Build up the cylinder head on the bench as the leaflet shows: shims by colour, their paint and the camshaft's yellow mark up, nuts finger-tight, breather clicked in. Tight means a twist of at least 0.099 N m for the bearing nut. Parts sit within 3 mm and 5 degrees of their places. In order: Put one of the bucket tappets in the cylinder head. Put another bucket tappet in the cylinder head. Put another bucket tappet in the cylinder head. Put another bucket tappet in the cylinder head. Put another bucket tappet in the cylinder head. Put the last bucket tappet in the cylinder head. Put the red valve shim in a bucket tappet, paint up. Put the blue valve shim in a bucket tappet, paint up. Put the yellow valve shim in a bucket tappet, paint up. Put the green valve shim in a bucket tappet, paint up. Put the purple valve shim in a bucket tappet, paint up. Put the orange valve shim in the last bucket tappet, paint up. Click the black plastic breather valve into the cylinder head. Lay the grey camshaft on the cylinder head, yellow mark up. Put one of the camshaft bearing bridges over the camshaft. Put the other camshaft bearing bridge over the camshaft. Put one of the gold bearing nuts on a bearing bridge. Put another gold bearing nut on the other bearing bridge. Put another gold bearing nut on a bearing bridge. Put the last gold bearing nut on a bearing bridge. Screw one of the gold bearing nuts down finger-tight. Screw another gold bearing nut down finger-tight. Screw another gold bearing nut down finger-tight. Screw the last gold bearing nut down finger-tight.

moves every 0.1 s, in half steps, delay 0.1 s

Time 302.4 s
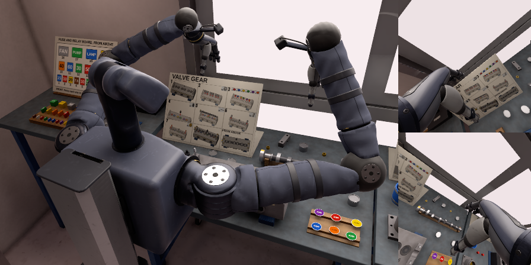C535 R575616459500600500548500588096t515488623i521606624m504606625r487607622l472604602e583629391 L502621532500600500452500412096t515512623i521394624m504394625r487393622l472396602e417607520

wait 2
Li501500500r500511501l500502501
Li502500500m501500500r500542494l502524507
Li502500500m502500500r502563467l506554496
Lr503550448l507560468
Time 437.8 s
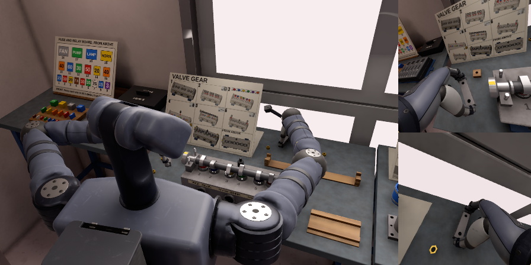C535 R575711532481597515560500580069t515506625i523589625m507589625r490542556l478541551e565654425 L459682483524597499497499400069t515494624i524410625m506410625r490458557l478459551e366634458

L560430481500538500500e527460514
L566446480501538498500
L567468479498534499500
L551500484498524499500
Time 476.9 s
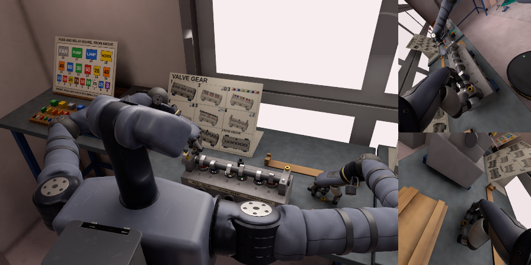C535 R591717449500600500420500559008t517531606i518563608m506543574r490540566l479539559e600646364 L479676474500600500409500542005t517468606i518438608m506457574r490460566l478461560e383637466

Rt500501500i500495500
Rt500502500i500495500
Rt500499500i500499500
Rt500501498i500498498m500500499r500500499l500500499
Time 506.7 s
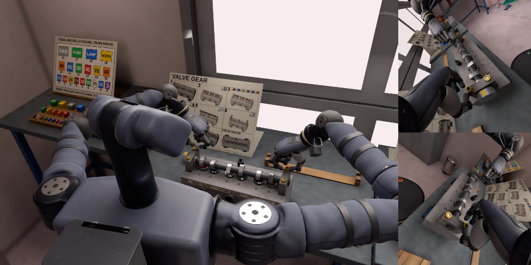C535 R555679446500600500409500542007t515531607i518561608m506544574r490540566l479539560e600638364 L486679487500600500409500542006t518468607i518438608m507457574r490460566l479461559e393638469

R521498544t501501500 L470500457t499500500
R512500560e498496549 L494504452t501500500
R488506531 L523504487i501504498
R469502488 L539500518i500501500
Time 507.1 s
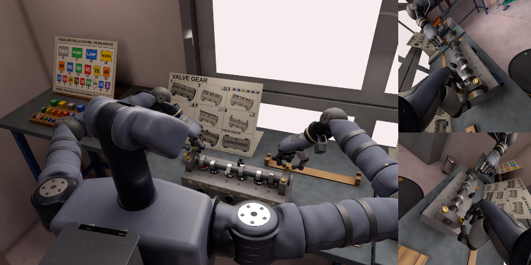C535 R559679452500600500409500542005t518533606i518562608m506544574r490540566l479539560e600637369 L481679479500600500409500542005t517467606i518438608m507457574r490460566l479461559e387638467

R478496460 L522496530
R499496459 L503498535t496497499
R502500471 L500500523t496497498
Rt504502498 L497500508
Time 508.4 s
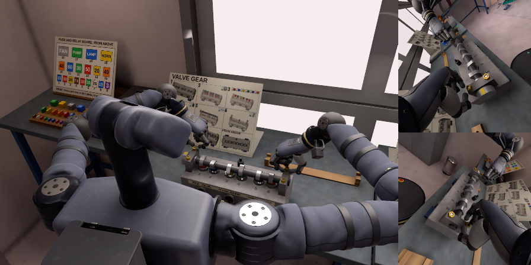C535 R556679446500600500409500542005t518533606i518561608m506544574r490540566l479539560e600637363 L485679486500600500409500542005t517468606i518439608m507457574r490460566l479461559e392639469

R530500513 L469500484
R522500534 L477498467
R507502546 L495502454
R483502519 L519502479i501506497
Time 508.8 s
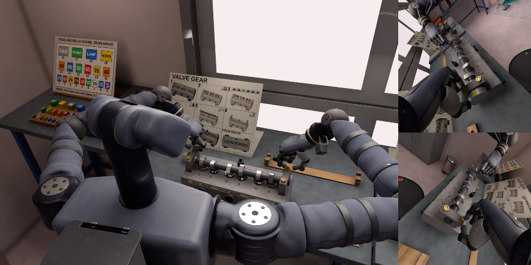C535 R560679451500600500409500542006t518533606i518563608m506544574r490540566l479539560e600637366 L481679481500600500409500542006t517468606i517436609m507457574r490460566l479461559e388638468

R463500482 L535502517i500501499
R474498455 L527500541
R494500450 L509500550
R514502475 L485500519
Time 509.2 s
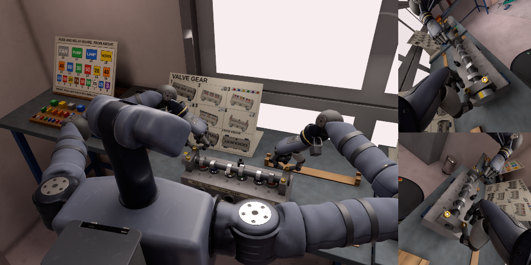C535 R556679447500600500409500542006t515531607i518561608m506544574r490540566l479539560e600637366 L486679485500600500409500542006t518469607i518439607m507457574r490460566l479461559e392639469

R532498514t502501499 L462498483t500499500e459496491
R523498543 L469500458e459490491
R514498561 L492504451e475498493
R490504530 L523504483i501505498e510498503
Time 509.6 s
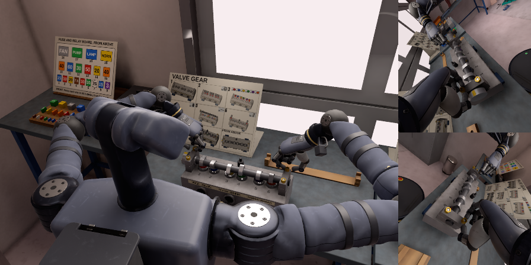C535 R559679450500600500409500542006t518533606i518563608m506544574r490540566l479539560e600638366 L481679481500600500409500542006t517467606i518436608m507457574r490460566l479461559e388638468

R467504484t500500501 L539502518i500501500
R474498452 L527498541
R495496448 L506496548
R514502475e504492472 L484500518t497497498
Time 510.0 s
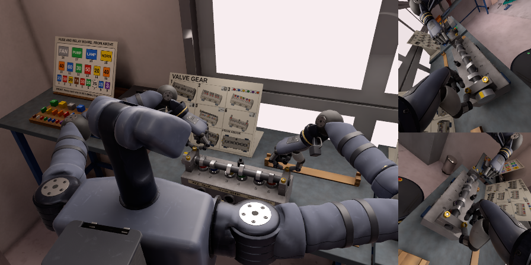C535 R555679447500600500409500542007t515530608i518561608m506544574r490540566l479539560e600638366 L486679486500600500409500542007t518469607i518438608m507457574r490460566l479461559e392638469

R533500516t501501499 L462500483t499499500
R524498544 L471500460
R514498561 L494504452t501500500
R490506530 L525504484i501505498
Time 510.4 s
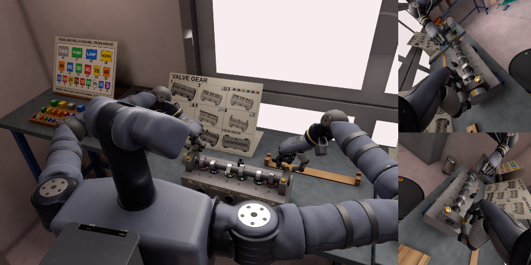C535 R559679450500600500409500542006t518532607i518564609m506544574r490540566l479539560e600637365 L481679481500600500409500542006t517467607i517436609m507457574r490460566l479461559e388639468

R467504484 L539502518
R474498452 L525498540
R495498448 L506498548t496497499e522496504
R514500475 L483500519t497496498
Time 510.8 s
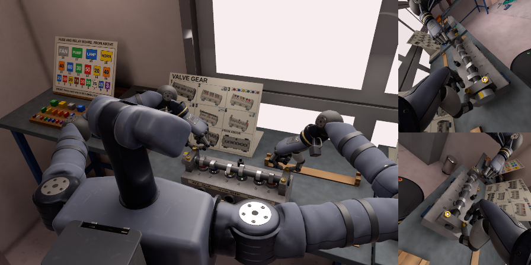C535 R555680447500600500409500542007t515530608i518561608m506544574r490540566l479539560e600637366 L486679485500600500409500542007t519469607i518439608m507457574r490460566l479461559e392639469

R533498516 L462498483t499499500
R524498544 L472500458
R514498561i499499500 L492502451i501503499
R488504531 L521504486t501500500i501504498
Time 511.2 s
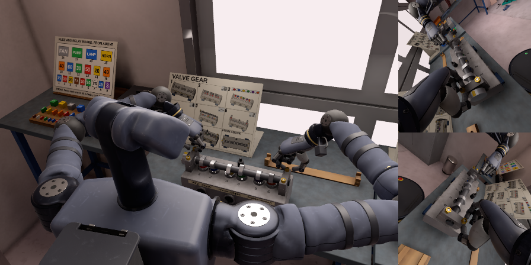C535 R559679450500600500409500542007t518532607i518564609m506544574r490540566l479539560e600638365 L481679480500600500409500542006t517467606i518437608m507457574r490460566l479461559e388639468

R468504486 L541502519i500501500
R474498452 L528498539
R494498445 L507496546t497497499e522494504
R515502474e504494472 L484500518t497497498
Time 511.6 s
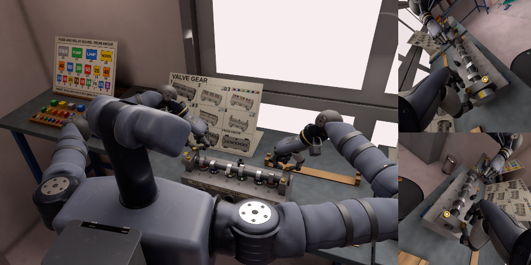C535 R555680447500600500409500542008t514530608i518562608m506544574r490540566l479539560e600638366 L486679486500600500409500542006t519469607i518439608m507457574r490460566l479461559e392639469

R533500516e501494506 L462498483
R523498546 L469500458
R514498561 L492504451t501500500
R488504531 L524506486i501504498
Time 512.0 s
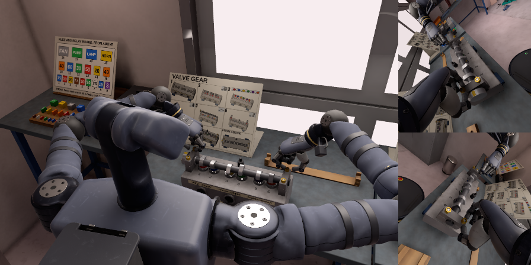C535 R559679450500600500409500542007t518532607i518564609m506544574r490540566l479539560e600637365 L480679480500600500409500542006t517467606i518437609m507457574r490460566l479461559e388638468

R468502486 L541502519
R474498452 L525498540
R494498445 L506498548
R515502474 L483500519t496496498
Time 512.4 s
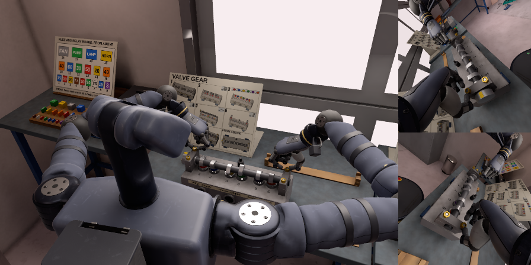C535 R555680447500600500409500542008t514530608i518562608m506544574r490540566l479539560e600637366 L486679485500600500409500542007t519469607i518439608m507457574r490460566l479461559e392639469

R533498516 L462498483t499499500
R523498543 L472500458e457496490
R515498559 L494504450e476490494
R486504527i500495498e498498526 L523504483i501505498e510496503
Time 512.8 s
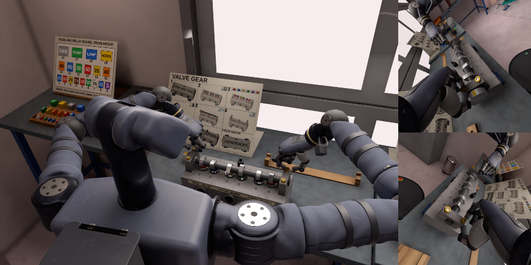C535 R559679450500600500409500542006t518532607i518564609m506544574r490540566l479539560e600638366 L481679481500600500409500542006t517467606i518437608m507457574r490460566l479461559e388639468

R467502484i500499500e502494491 L539500518e543500510
R473498454 L525498540
R493500447 L506498548t497496498
R515502474 L483500519t497496498
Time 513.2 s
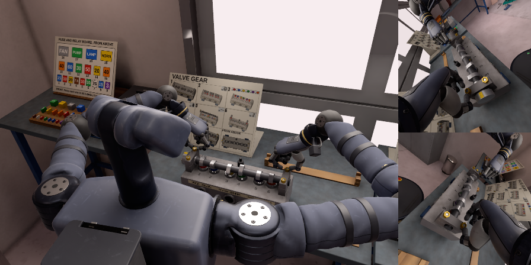C535 R555680447500600500409500542008t514530608i518562608m506544574r490540566l479539560e600637366 L486679485500600500409500542007t518469607i518439608m507457574r490460566l479461559e392638469

R535498514t502502499 L462498483t500499499
R523498543 L470500457
R514500561 L493504447
R486504525i500495498 L520504480
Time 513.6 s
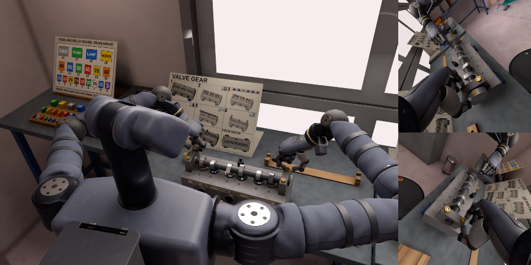C535 R559679451500600500409500542006t518533606i518563609m506544574r490540566l479539560e600637366 L481679481500600500409500542006t518467606i518436609m507457574r490460566l479461559e388639468

R467500484i500499499 L537500514e538496509
R478498463t499499500 L521498531t500500501e534492508
R499500462t501496500i499504500 L503498535t495503500i499496500
R508502483t506497499 L495502519t491502500
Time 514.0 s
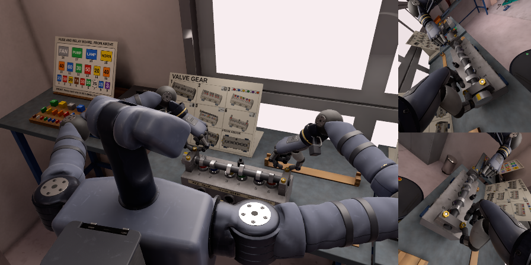C535 R556680448500600500409500542007t514530608i518562608m506544574r490540566l479539560e600638367 L485679484500600500409500542007t521470607i518439608m507457574r490460566l479461559e391638468

R511500511t503497499 L490502490t497503499
R505500514t501499500i500501500 L490502487t500501499
R501500506
Rt499501500 L498500499
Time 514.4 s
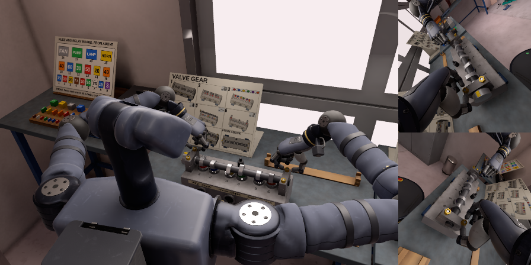C535 R557680449500600500409500542012t518527606i517565608m506544575r490540566l479539560e600638366 L484680483500600500409500542012t517472606i517435608m507457574r490460566l479461559e390638468

hold
R500500500500496500500
R496498499500480500500 L500500500
R496498499500466500500t500504500i500496500e498496529 Lt500496500i500504500
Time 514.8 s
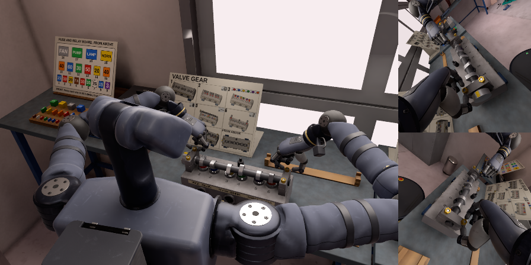C535 R558680449500600500408500540011t517528606i518565608m506544575r490540566l479539560e600638366 L484680483500600500409500542012t517472606i517435608m507457574r490460566l479461559e390639468

R497502500500474500500t500505500i500495500 Li501505500
R500502500500490500500i500495500 Lt501496500i501505500
R500500500500498500500i501495500 Li501505500
Rt500501500i500495500 Lt500498500i500505500
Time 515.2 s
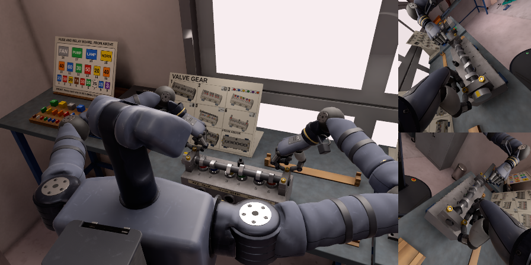C535 R557680449500600500403500525004t517533606i518561608m506544574r490540566l479539560e600638370 L484680483500600500409500542005t518468606i518440608m507457574r490460566l479461559e390638468

R500500500t500502500i500500499 Lt500498500i499500500
Rt500503500i500501499 L500500500t500497498i501505497
Rt501504498i501494497m500500499r500500499l500500499 Lt501487493i503514491m500500497r500500498l500499498
Rt502513492i503483491m500500497r500500498l500500498 Lt503478486i505522484r500500497l501500497
Rt503522485i505476484r500500497l501500497 Lt503476485i505524482m500500497l501500497
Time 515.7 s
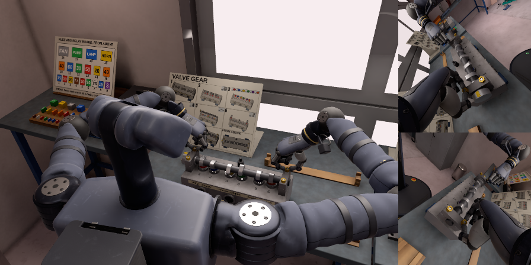C535 R557680449500600500403500525001t517535606i518559608m507544574r490540566l479539559e600638370 L484680483500600500409500542002t518466605i519442608m507457572r490460565l479461558e390638468

Rt504524483i506475481m500500497r500500497 Lt504475483i506525481m500500497r500500497l501500498
Ri505474480m500500497r500500497l501501497 Lm500500497r500500497l500500498
Rt504525482m500500497r500500497 Lt504475483m500500497l500500498
Rm500500497r500500497l500500498 Lm500500497r500500497l500500498
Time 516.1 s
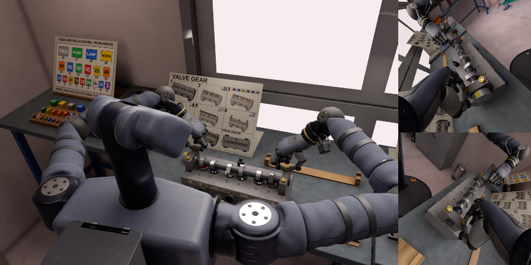C535 R557680449500600500403500525001t518536606i518558608m507544570r490540562l479540556e600638370 L484680483500600500409500542001t517465606i518442608m507457569r490460561l479461555e390638468

R501502498500504500500m500500497r500500497l500500498 L500502500500504500500
R501502498500524500500 L501502498500526500500t504475482m500500497r500499497l500499498
R501502498500546500500m500500497r500501498l500501498 L501502498502548501500
R501502498500558500500 L501502498502558501500
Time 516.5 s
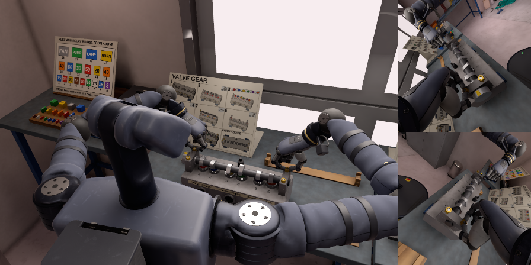C535 R557680449500600500407500537000t517536606i518559608m507544566r491540559l479540553e600638368 L484679483500600500415500553001t518465606i518442608m507456565r491459558l479460553e392639468

R501502498498560499500 L501502498500560500500i506526479m500499498r499499499l500499499
R501502498498560499500m500501498r499501499l500501499 L500502497499560502500e561494506
R498502499501556498500 L498502496499556502500
R498500499501534498500 L497502498500536500500r500499499l500499499
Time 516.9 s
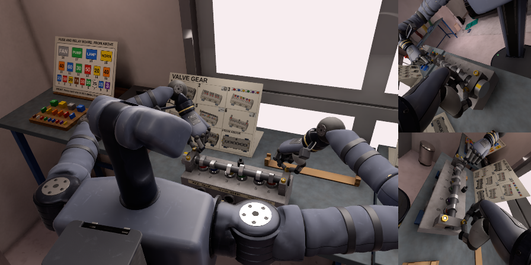C535 R558680449500600500432500573001t518536606i518559608m507544564r490541557l479541552e600637359 L485679483500600500445500583002t520465606i518442609m507456563r490458557l478459552e403640470

R497500500500512500500r500501499l500501499
L492502497502504501500
Rt503519488i505479486 Lt500481488i505521485
Rt501507496i502492496l500499500 Lt500493496i502508496
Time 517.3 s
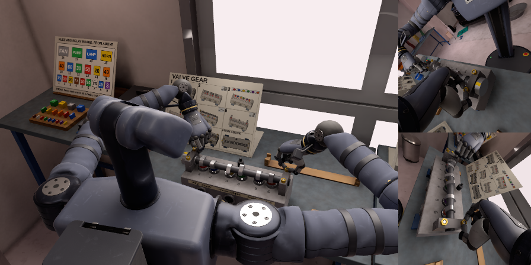C535 R558680449499600500439499579001t518536606i518558608m507545563r490542556l478542551e600637356 L485679483500600500454500589002t520465606i518442609m507455563r490458556l478458551e408639470

Rt500499500i500501500r500499501l500499501 Lt500501500i500499500
R497498500t500498500i500503500 L491500498t500502500i500498500
R497494500t500497500i499504500 L494496498t501504501i499496500
R498484499t500496501i499504500 L498486499t501504500i499496499
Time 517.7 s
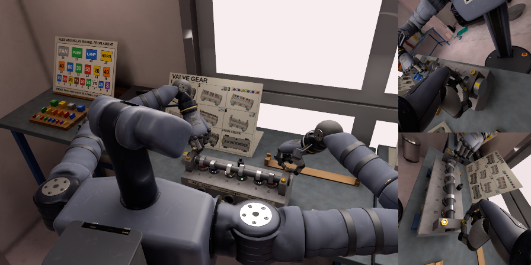C535 R558680449500600500439500579004t518533607i518560609m507545563r490541557l478541552e600637356 L484679483500600500454500589005t520467606i518439609m507455563r490458556l478458551e408639470

R500478500t500495500i499504500m500499505r500500502l500500502 L500478503t499505500i499495499m500501505r500501504l500500503
R508478503t500497499m500498507r500499506l500500503 L500478510t498502500i500497499m500502507l501502505
R515482509t500499499i500501499m500498507l500500504 L498482516t498500500m500502507r500502507l501503504
R519484512m500500506r500500503l501498505 L498484519i500501500m499500506r500501505l501502504
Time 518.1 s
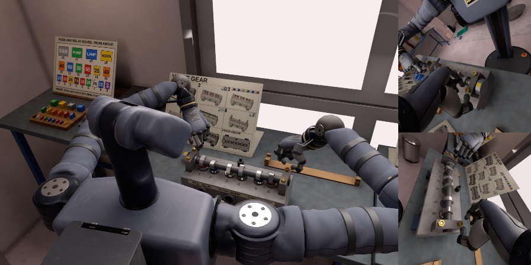C535 R558675449500600500439500579010t518528606i517564608m507543569r490540561l478541554e600636357 L484675484500600500454500589011t519472607i517435608m507457568r490459560l478459555e408638470

R515486509t500501500r500500502l501498503 L498486519i500501500r500501505l500500503
R509492505m500501503r500500502l500500502 L499492512t499500500m500499503r500500502l500500503
Rr500500502l500500502 Lr500500502
Rr500500502
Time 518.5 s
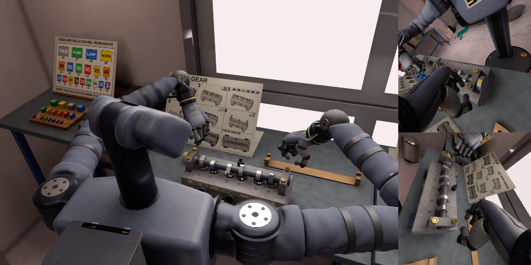C535 R561673451500600500439500579010t518529606i518564608m507543574r490540565l478540559e600636358 L483673487500600500454500589010t518471607i517435608m506457574r490460565l479461559e410636470

hold
Ll500500501
R500500500l501500500
hold
L499500502
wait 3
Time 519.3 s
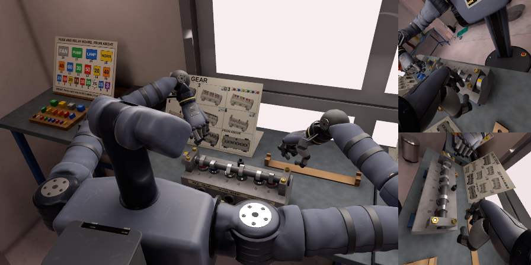C535 R561673451500600500439500579010t518529606i518564608m507544574r490540566l479539560e600636358 L483673487500600500454500589010t517471607i517435608m506457574r490460566l478461560e410636470

R498508499500488500500t500501500i500499500 L501500498
R497516498500474500500t500505498i500496498m500500499r500501499l500500499
R492516494500468500500t500502500i500499500m499500500r500501500l500499500
R486510489500468500500t500505498i501496498m500500498r500500499l500500499
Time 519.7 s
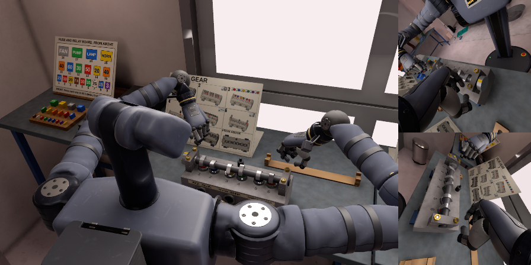C535 R561675450500600500430500571006t518532605i518562607m507544574r490540565l479539559e600637359 L483673487500600500454500589010t517471607i517435608m506457574r490460566l478461560e410636470

R484504485500468500500t500499500i500499500m500500501r500500501l500500501e501496511
R484500485500468500500t501504499i501495499m500500499r500500498l500500498e500496513
R484498485500468500500t500499501i500500501m500500501r500500501l500500501e502498514
R485502486498470499500t500504499i500497499m500500499r500500499l500500499e500502513
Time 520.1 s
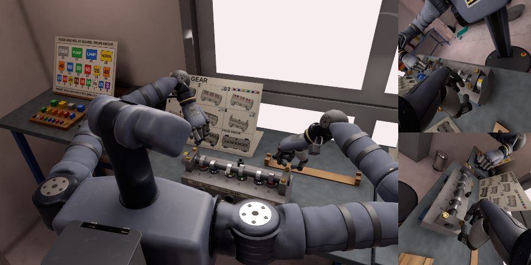C535 R557676447500600500415500552002t518534605i519559606m506543573r490540565l479539559e600636362 L483673487500600500454500589010t517471607i517435608m506457574r490460566l478461560e410636470

R491512493500482500500t499498501i499503501m500500501r500500501l500500501e499502507
R498522499
R515516504 L500500500
R530506513i500501501
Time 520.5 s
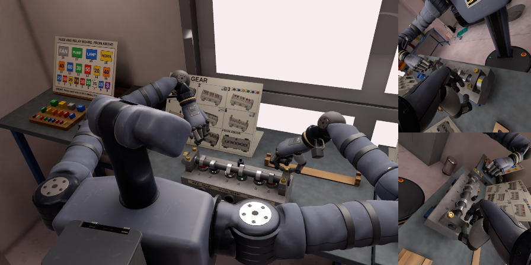C535 R556679446500600500409500542004t517533606i518561607m506543574r490540565l478539559e600637363 L483673487500600500454500589010t517471607i517435608m506457574r490460566l478461560e410636470

R522500534
R508502549i500496499
R483502522i500496499
R463500482i500499499
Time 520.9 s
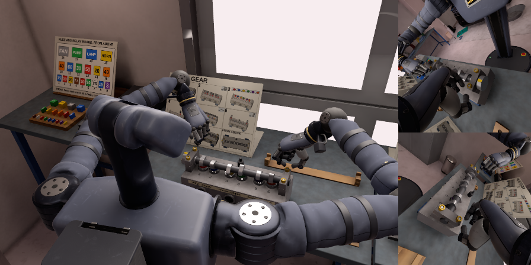C535 R559680453500600500409500542005t517533606i518562608m506543574r490540566l478539559e600638369 L484673487500600500454500589010t517471607i517435608m506457574r490460566l478461560e410636470

R471496452
R493498447
R514500468t507501500
R531498506t507501499
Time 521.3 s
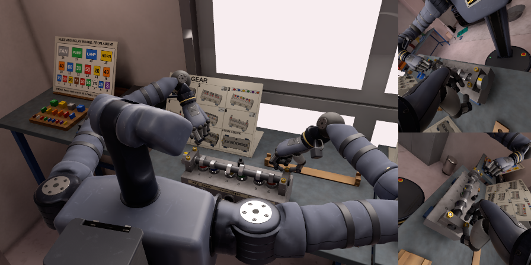C535 R556680446500600500409500542006t514532607i518562607m506543574r490540566l478539559e600637364 L484674488500600500454500589010t517471607i517435608m506457574r490460566l478461560e410636470

R525498542
R514500561t501500500e498496549
R496500548i499499500
R470506497 L504506508
